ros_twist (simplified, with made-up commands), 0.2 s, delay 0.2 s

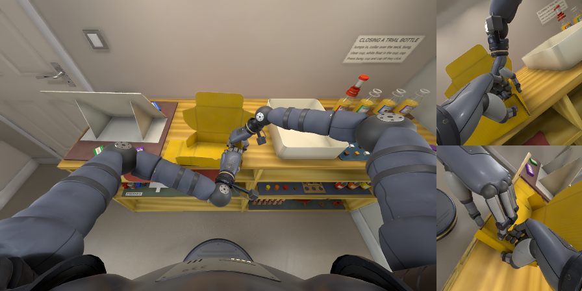R 553 -98 881, -1 -14 -99, 9 99 -14, 26, tips 16 27 124, 21 68 125, 4 69 125, -12 66 122, -28 66 109. L 481 -84 903, 56 -23 -79, -78 19 -60, 35, tips 16 -27 123, 22 -84 125, 4 -70 125, -12 -69 121, -28 -71 109. Base. Head 0 52. Camera 122 0 1460, 62 0 -78, 0 -100 0

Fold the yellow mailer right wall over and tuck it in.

right_twist: {linear: {x: 0.000, y: 0.000, z: 0.000}, angular: {x: 0.00, y: 0.00, z: 0.00}}
right_gripper: {position: 0.011}
right_thumb: {thumb_x: 0.000, thumb_y: 0.000, thumb_z: 0.000}
right_index: {index_x: 0.000, index_y: 0.000, index_z: 0.000}
right_middle: {middle_x: 0.000, middle_y: 0.000, middle_z: 0.000}
right_ring: {ring_x: 0.000, ring_y: 0.000, ring_z: 0.000}
right_little: {little_x: 0.000, little_y: 0.000, little_z: 0.000}
left_twist: {linear: {x: 0.000, y: 0.000, z: 0.000}, angular: {x: 0.00, y: 0.00, z: 0.00}}
left_gripper: {position: 0.020}
left_thumb: {thumb_x: 0.000, thumb_y: 0.000, thumb_z: 0.000}
left_index: {index_x: 0.000, index_y: 0.000, index_z: 0.000}
left_middle: {middle_x: 0.000, middle_y: 0.000, middle_z: 0.000}
left_ring: {ring_x: 0.000, ring_y: 0.000, ring_z: 0.000}
left_little: {little_x: 0.000, little_y: 0.000, little_z: 0.000}
cmd_vel: {linear: {x: 0.000, y: 0.000}, angular: {z: 0.00}}
head: {pan: 0.00, tilt: 0.00}
